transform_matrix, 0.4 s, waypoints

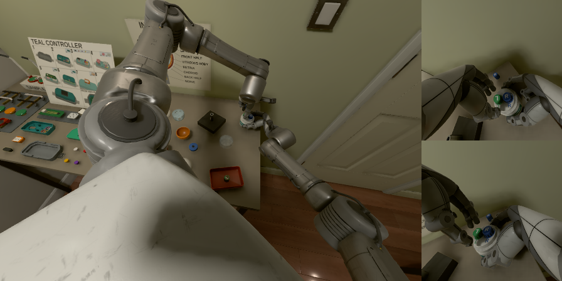R 617 365 27, -28 83 -47, 95 32 0, 65, tips 11 5 134, 26 86 136, 7 88 135, -11 47 60. L 600 380 82, 0 0 -100, -73 -69 0, 38, tips 14 -22 134, 25 -78 135, 7 -75 135, -11 -43 70. Base. Head 50 54. Camera 103 59 625, 37 45 -81, 77 -64 0
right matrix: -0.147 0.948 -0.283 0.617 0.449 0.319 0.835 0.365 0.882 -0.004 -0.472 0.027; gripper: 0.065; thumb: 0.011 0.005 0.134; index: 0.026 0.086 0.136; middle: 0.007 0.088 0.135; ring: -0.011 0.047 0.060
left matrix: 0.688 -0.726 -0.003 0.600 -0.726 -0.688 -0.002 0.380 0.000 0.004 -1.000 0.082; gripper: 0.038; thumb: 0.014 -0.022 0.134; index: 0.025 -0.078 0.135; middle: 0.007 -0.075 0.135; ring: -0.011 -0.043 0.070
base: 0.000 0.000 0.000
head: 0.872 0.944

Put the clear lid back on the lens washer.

right matrix: -0.148 0.948 -0.282 0.617 0.448 0.319 0.835 0.365 0.882 -0.003 -0.472 0.026; gripper: 0.050; thumb: 0.011 0.023 0.133; index: 0.025 0.079 0.135; middle: 0.006 0.079 0.134; ring: -0.011 0.046 0.060
left matrix: 0.848 -0.530 0.000 0.538 -0.530 -0.848 0.003 0.365 -0.001 -0.002 -1.000 0.089; gripper: 0.063; thumb: 0.012 -0.009 0.134; index: 0.025 -0.092 0.135; middle: 0.007 -0.091 0.136; ring: -0.011 -0.043 0.071
